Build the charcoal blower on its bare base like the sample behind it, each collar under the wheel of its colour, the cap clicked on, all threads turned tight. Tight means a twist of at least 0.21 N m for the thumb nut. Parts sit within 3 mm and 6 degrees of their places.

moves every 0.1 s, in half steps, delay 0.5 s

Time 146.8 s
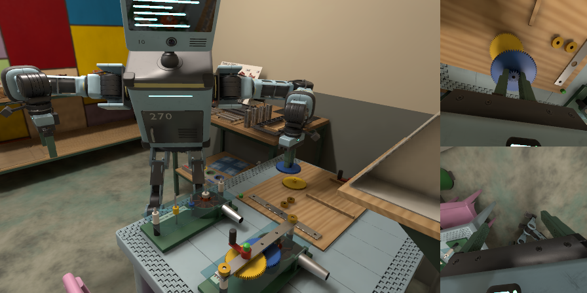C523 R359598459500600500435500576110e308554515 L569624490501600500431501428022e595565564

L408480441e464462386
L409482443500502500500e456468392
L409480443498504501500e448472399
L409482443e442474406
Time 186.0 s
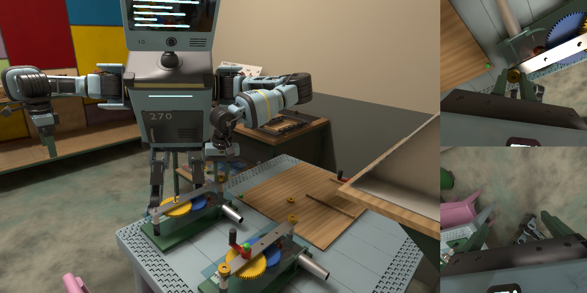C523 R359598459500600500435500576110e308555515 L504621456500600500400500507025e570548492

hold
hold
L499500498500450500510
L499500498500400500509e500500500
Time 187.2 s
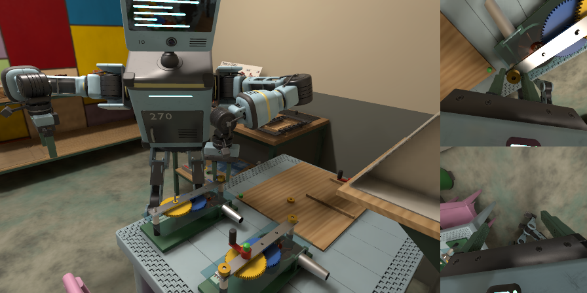C523 R359598459500600500435500576110e308555515 L504621456500600499400500501034e570549492

L500498500502384499500
L500500500500382500500e497496499
L500502500500382500500
L500500500500382500500e501492502
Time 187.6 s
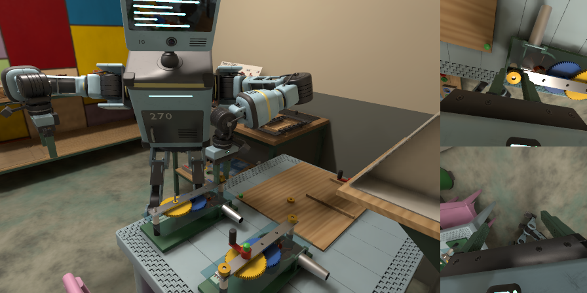C523 R359598459500600500435500576110e308554515 L504622456499600499436499424034e570548492

L500500500501382502500
L500500500503382501500e501492502
L501500502502382499500
L500500500502382499500
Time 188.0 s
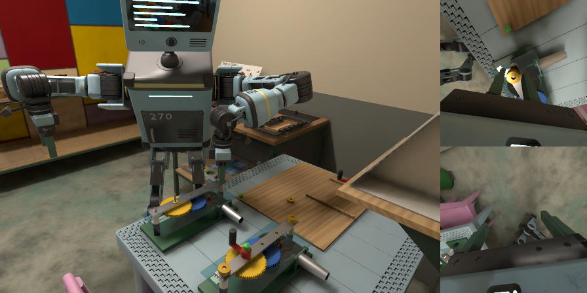C523 R359598459500600500435500576110e308555515 L504621456500600499518499402034e569547492

L500500500500382500500e497496499
L500500500500382500500
L499500498500382500500e495490498
L500500500502380499500
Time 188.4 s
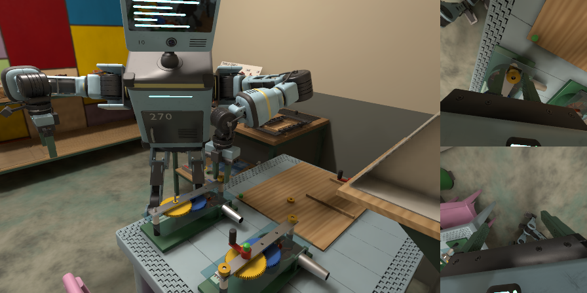C523 R359598459500600500435500576110e308555515 L504621456499600500588501452034e569546492

L500498500502380499500e495492498
L500500500500382500500
L500500500500382500500e498492501
L500500500500390500500
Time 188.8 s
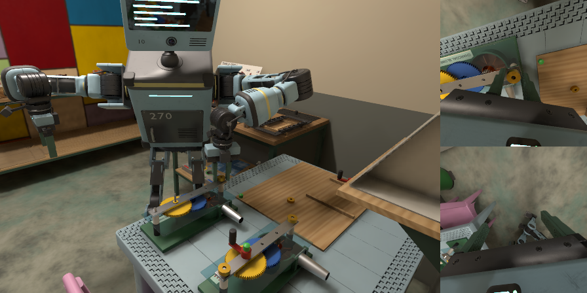C523 R359598459500600500435500576110e308554515 L504621456499600499593501537034e569545492

L500500500500430500500
hold
hold
hold
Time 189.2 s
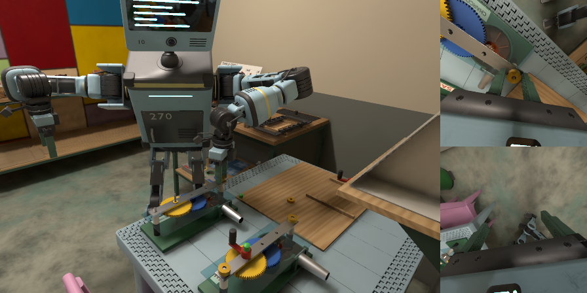C523 R359598459500600500435500576110e308555515 L504621456500600499530501595034e568543491

L500500500500550500483e500500500
L500500500500598500500
L500500500500616500500e503502501
L500500500498618501500
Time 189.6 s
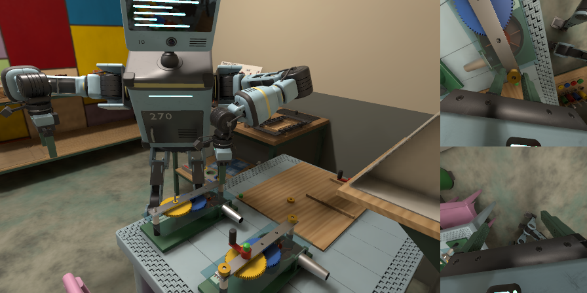C523 R359598459500600500435500576110e308555515 L504621456499600499488501599034e568542492

L500500500498618501500
L500500500500618500500e499506498
L500500500498618501500
L500500500498618501500e500504500
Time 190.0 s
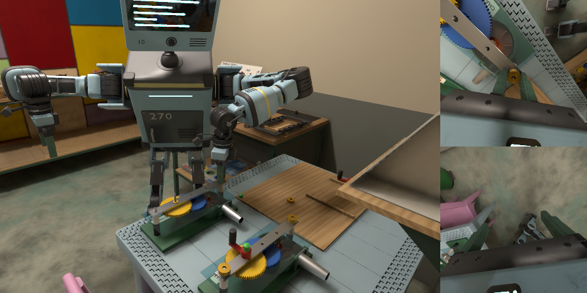C523 R359598459500600500435500576110e308554515 L504621456499600500534501594026e568543492

L500500500500618500500
L500500500500618500500e503502501
L500500500498618501500
L500500500498618501500e506504504
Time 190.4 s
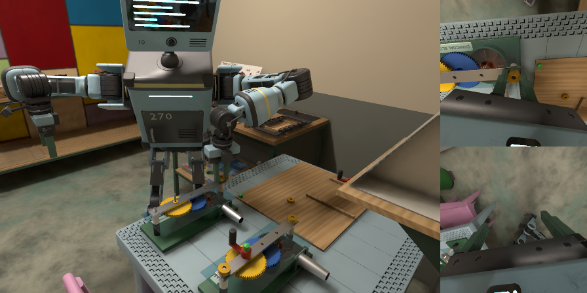C523 R359598459500600500435500576110e308555515 L504621456500600500595500533025e569544491

L500500500498618501500
L500500500500618500500e503504501
L500500500500618500500
L502500499498618501500e504502503
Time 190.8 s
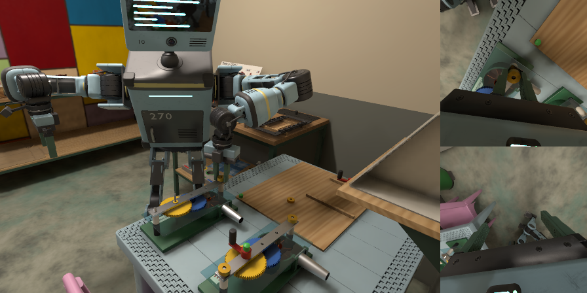C523 R359598459500600500435500576110e308554515 L504621456500600500585500448025e569545491

L502500499498620501500
L502500499498620501500e504502503
L501500497498618501500
L501500497498618501500e500504500
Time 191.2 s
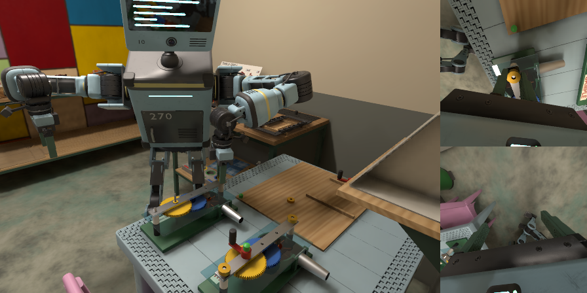C523 R359598459500600500435500576110e308555515 L504621456500600500514500401025e569546492

L499500498498618501500
L499500498498616501500e500502500
L499500498499618503500
L499500498499618503500e504502503
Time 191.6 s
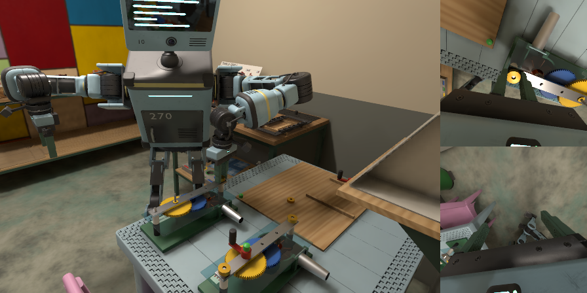C523 R359598459500600500435500576110e308554515 L504621456500600500431500427025e570547492

L499500498499618503500
L499500498499610503500
L499500498499568503500e501502502
L499500498499526503500
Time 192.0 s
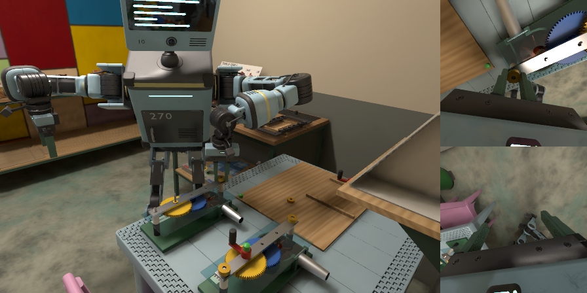C523 R359598459500600500435500576110e308554515 L504621457500600500400500507025e570548491

hold
hold
L499500498500450500510
L499500498500400500509e500498500
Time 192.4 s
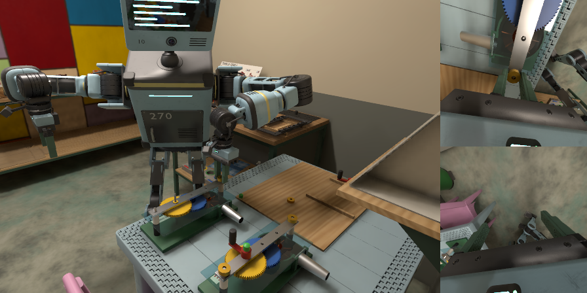C523 R359598459500600500435500576110e308554515 L504622456500600500437500577025e570549492

L500502500501382502500
L500500500501382502500e498492501
L501502502502382499500
L500500500502382499500
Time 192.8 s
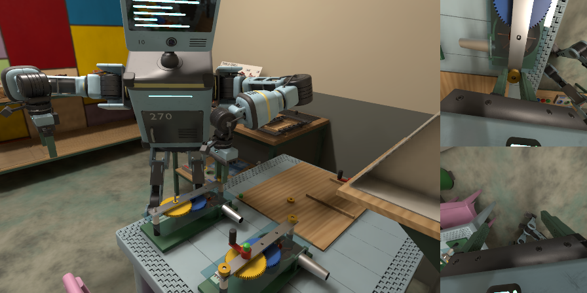C523 R359598459500600500435500576110e308555515 L504622456500600500437500578027e570549492

L500500500500382500500e501494502
L500500500500380500500
L499500503502382499500
L501500502502382499500e497494499
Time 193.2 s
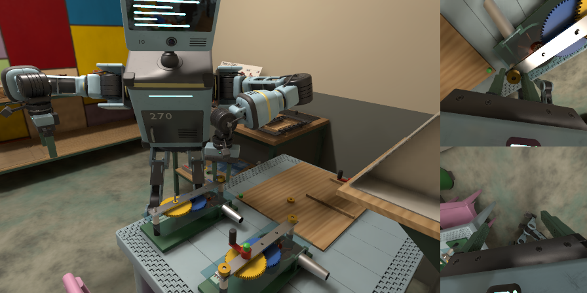C523 R359598459500600500435500576110e308554515 L504622456499600499400499502034e570548492

L500500500502382499500
L500500500500382500500
L500500500500382500500e497496499
L500500500502382499500
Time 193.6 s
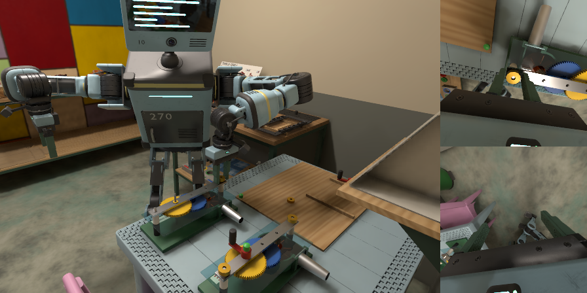C523 R359598459500600500435500576110e308555515 L504622456499600499435499424034e570548492

L499500498502382499500e500492500
L500500500500382500500
L500498500500382500500e498492501
L501500502500382500500
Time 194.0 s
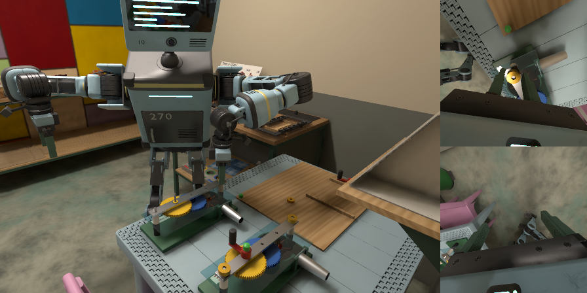C523 R359598459500600500435500576110e308555515 L504622456499600499518499402034e570547492

L500500500500382500500e497496499
L499500498500382500500
L499500498503382501500e497494499
L500500500501382502500
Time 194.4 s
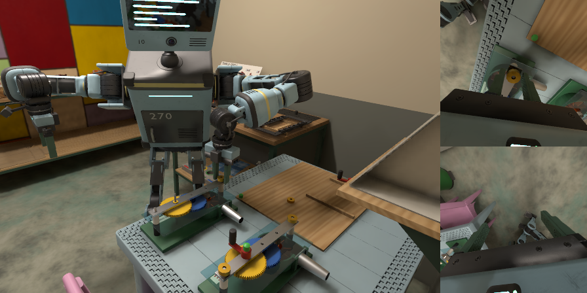C523 R359598459500600500435500576110e308554515 L504622456500600499587500452034e569546492

L500500500500382500500e498490501
L500500500502382499500
L500500500502382499500
L500500500500390500500e498492501
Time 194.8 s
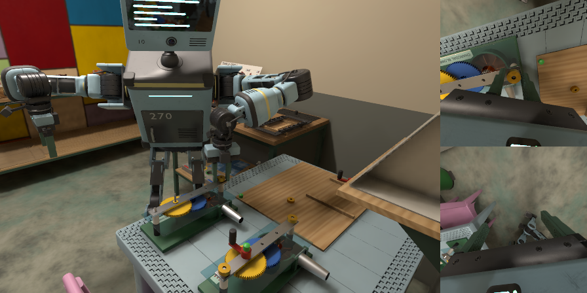C523 R359598459500600500435500576110e308554515 L504622456500600499593501537034e569545492

L500500500500432500500
L498500501500474500500
L500500500
hold
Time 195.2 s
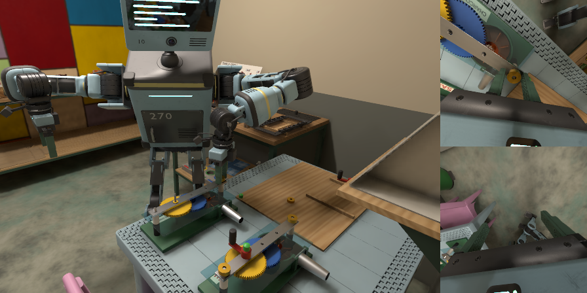C523 R359598459500600500435500576110e308554515 L504622456499600500530500596034e568543491

hold
hold
L500500500500550500483
L500500500500598500500e499506498
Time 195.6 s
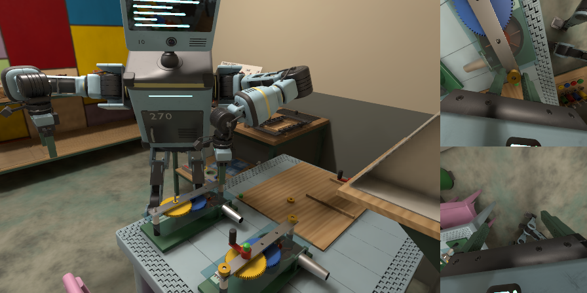C523 R359598459500600500435500576110e308554515 L503622456499600499488500599034e568542491

L500502500500616500500
L500500500498618501500e500504500
L500500500498618501500
L500500500498618501500
L499500498498618501500e503504501
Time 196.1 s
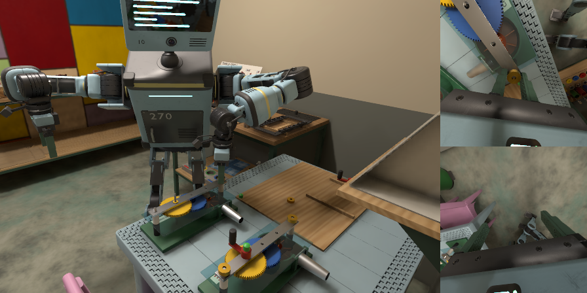C523 R359598459500600500435500576110e308554515 L503622456499600500514500599026e568543491

L499500498498620501500
L499500498498618501500e503506501
L499500498499618503500e506504504
L499500498499618503500
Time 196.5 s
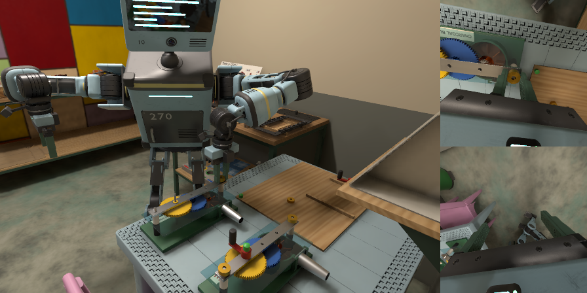C523 R359598459500600500435500576110e308555515 L504622457500600500585500553025e569544491

L499500498499618503500e506504504
L499500498499618503500
L499500498499618503500e504502503
L499500498499618503500
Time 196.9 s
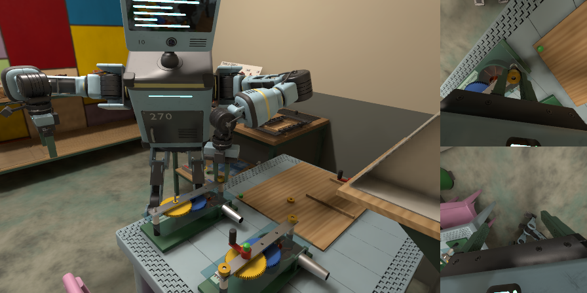C523 R359598459500600500435500576110e308555515 L504622457500600500595500468025e569545491

L499500498499618503500
L499500498499618503500e500504500
L499500498498618501500
L499500498498620501500e500502500
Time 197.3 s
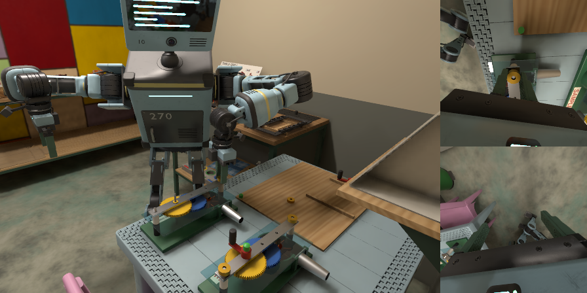C523 R359598459500600500435500576110e308554515 L504622456500600500535500406025e569546491

L499500498498618501500
L500500500498618501490e504502503
L500500500499618503500
L500500500499618503500e504504503
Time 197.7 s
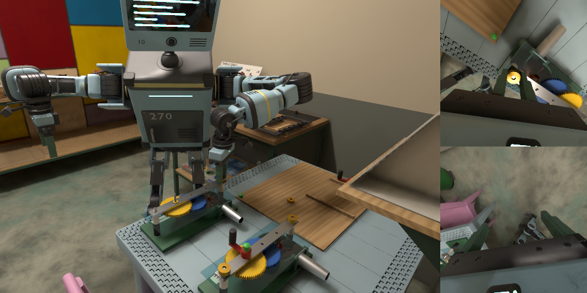C523 R359598459500600500435500576110e308554515 L504622456500600500449500414025e570547492

L500500500499618503500
L500500500499620503500e504504503
L500500500499610503500
L500500500499568503500
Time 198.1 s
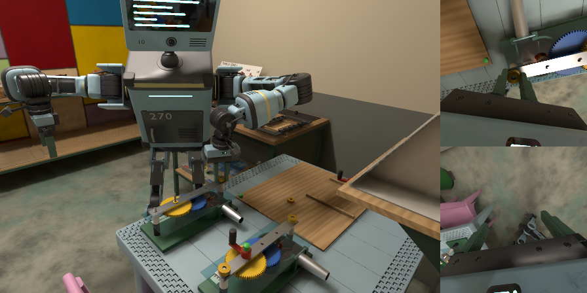C523 R359598459500600500435500576110e308554515 L504622456500600500401500485025e569548491

L500500500499526503500
hold
L500500500500500500500
hold
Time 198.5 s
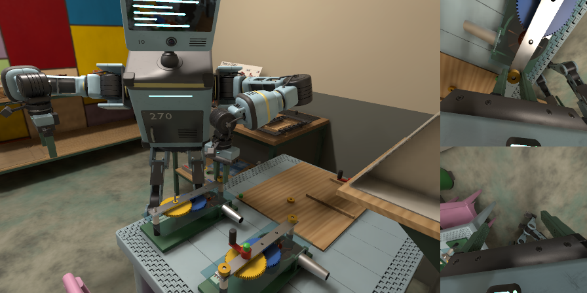C523 R359598459500600500435500576110e308554515 L504622456500600500425500566025e570549491

L500500500500492500510
L500500500500454500509e501492502
L500500500500412500500
L500500500502392499500e500494500
L500500500502390499500
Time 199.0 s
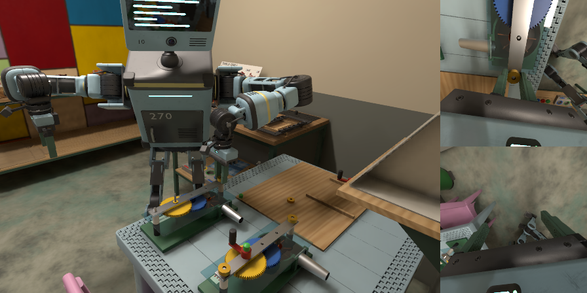C523 R359598459500600500435500576110e308554515 L504622456499600499440500580025e570550492

L500500500500390500500e497496499
L500502500500390500500
L500500500500390500500e501494502
L502500499500390500500
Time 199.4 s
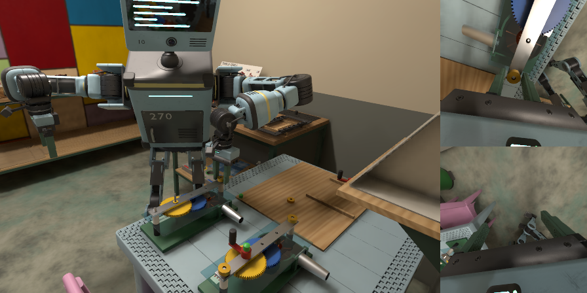C523 R359598459500600500435500576110e308555515 L504622456499600499417500556034e570549492

L500498500502388499500e497494499
L500500500502388499500
L500502500500390500500
L501502502500390500500e501494502
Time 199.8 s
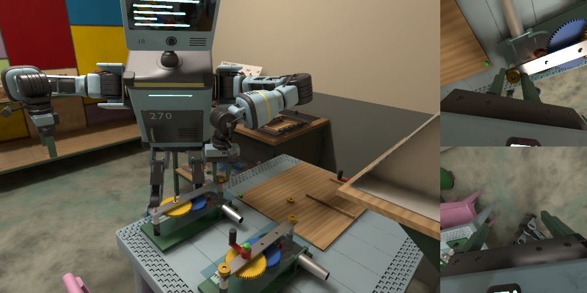C523 R359598459500600500435500576110e308554515 L504622456499600499403499477034e570548492

L501500502500390500500
L498498501502390499500
L499500498503390501500e497494499
L499500498500388500500
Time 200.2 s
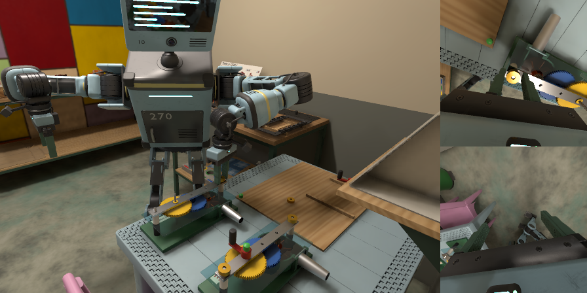C523 R359598459500600500435500576110e308555515 L504622456500600500451499413034e570547492

L500498500500390500500
L501500502500390500500e501494502
L500502500502390499500
L500500500502390499500
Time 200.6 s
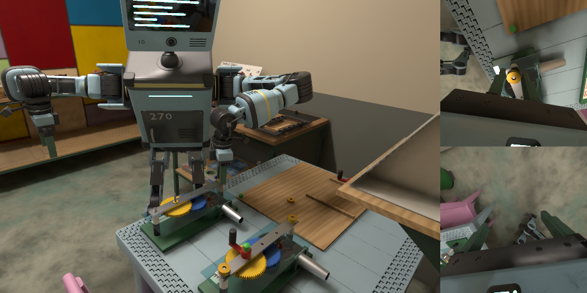C523 R359598459500600500435500576110e308555515 L504622457500600499530500405034e569547492

L500500500500390500500e501492502
L500500500500396500500
L498500501500436500500
L500500500500476500500
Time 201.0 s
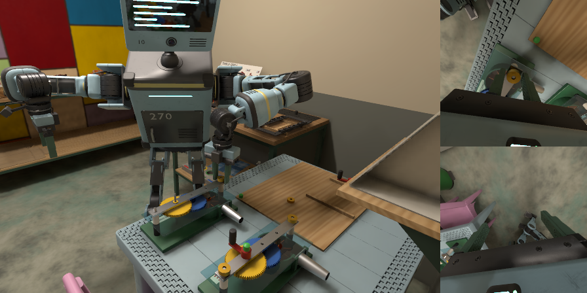C523 R359598459500600500435500576110e308555515 L504622456499600499591500459034e569546492

hold
hold
L500500500500550500483
L500500500500598500500e500502500
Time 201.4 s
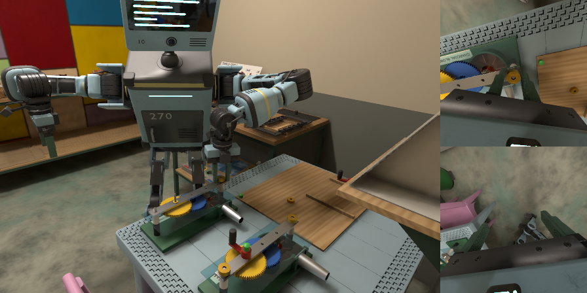C523 R359598459500600500435500576110e308554515 L504622456500600499593501537034e569545491

L500500500500616500500
L500500500498618501500e500504500
L500500500498616501500
L500500500500618500500e503504501
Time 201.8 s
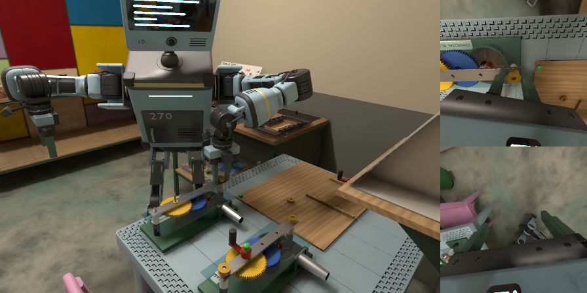C523 R359598459500600500435500576110e308554515 L504622456500600499589501546034e569545491

L500500500500618500500
L500500500500618500500e500502500
L500500500500616500500
L499500498500618500500e499504498
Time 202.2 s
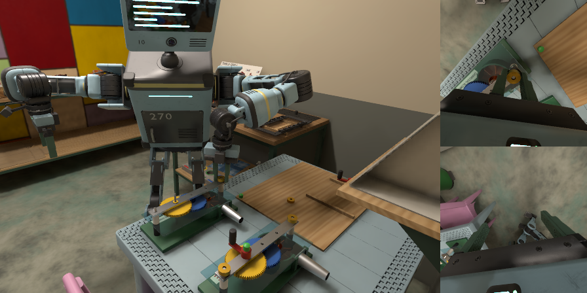C523 R359598459500600500435500576110e308554515 L504622456500600499595500469027e569546492

L499500498498618501500
L499500498498616501500e500502500
L500500500498618501500
L500500500498610501500e504500503
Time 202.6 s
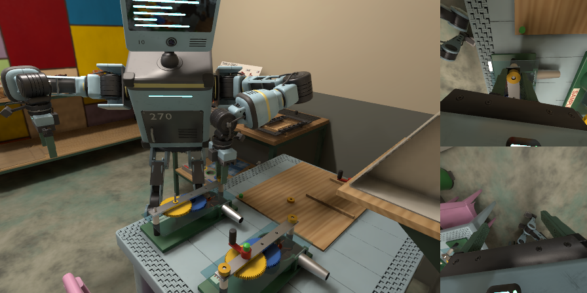C523 R359598459500600500435500576110e308555515 L504622456500600499537500407027e569547492

L500500500498570501500
hold
hold
hold
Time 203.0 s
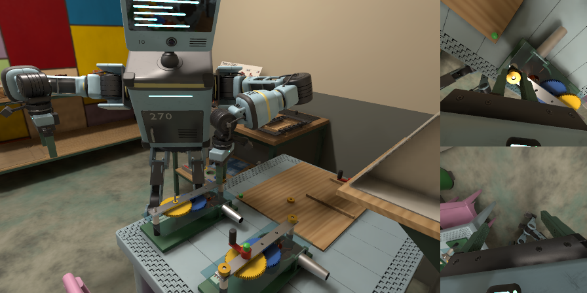C523 R359598459500600500435500576110e308555515 L504622456500600500453500412027e570548492

L500500500500534500500
L499500498500562500500
L500500500500548500500
hold
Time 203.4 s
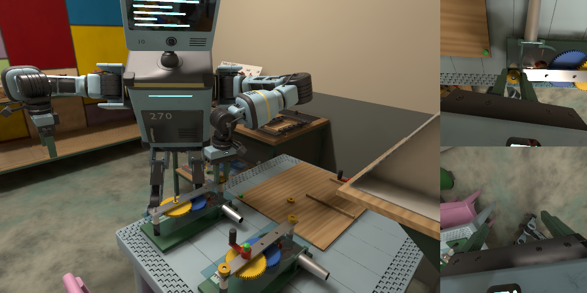C523 R359598459500600500435500576110e308554515 L504622456500600500415500447027e570548491

hold
hold
L500500500501534502500e501494502
L500500500501562502500
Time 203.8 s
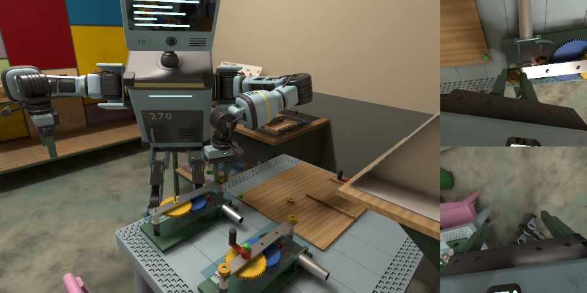C523 R359598459500600500435500576110e308554515 L504622456500600500405500468027e570549491

L500500500498546501500
hold
hold
L500500500500534500500
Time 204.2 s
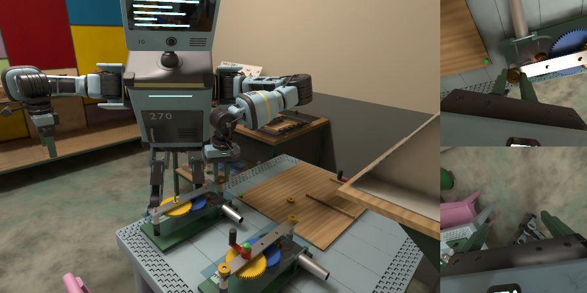C523 R359598459500600500435500576110e308554515 L504622456500600500403500475027e570549491

L500500500500562500500
L500500500500548500500
L500500500500520500500
hold
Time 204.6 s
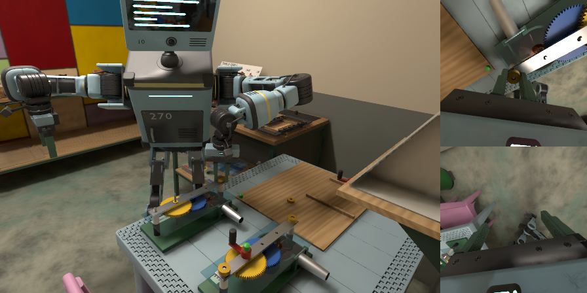C523 R359598459500600500435500576110e308554515 L504622456499600499400499504026e570549492

hold
L500500500500536500500e497494499
L500500500500564500500
L500500500500548500500
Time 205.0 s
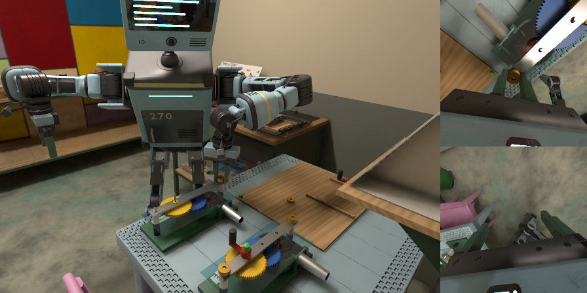C523 R359598459500600500435500576110e308554515 L504622456499600500405499531026e570549492

hold
hold
hold
L500500500498502501515
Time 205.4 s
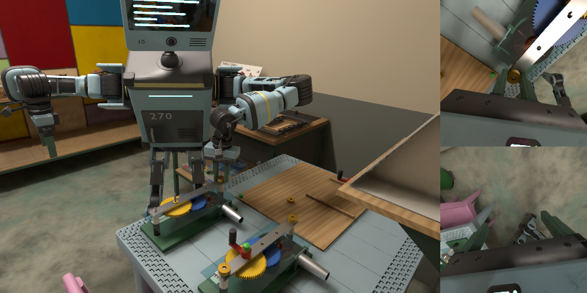C523 R359598459500600500435500576110e308554515 L504622456499600500409500542027e570549492

hold
hold
hold
L500492500
